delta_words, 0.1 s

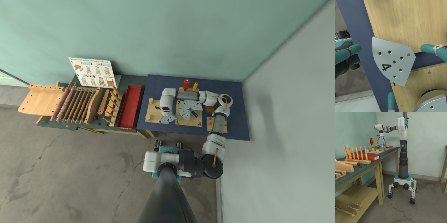R -5 921 293, 2 100 -2, 77 0 64, 133, tips 0 -73 199, 63 36 200, -64 37 199. Base. Camera 1851, 0 93 36, 100 0 0

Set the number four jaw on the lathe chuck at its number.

R down 7 away 1 close 4t500504500i498499500m503498500 B500500500
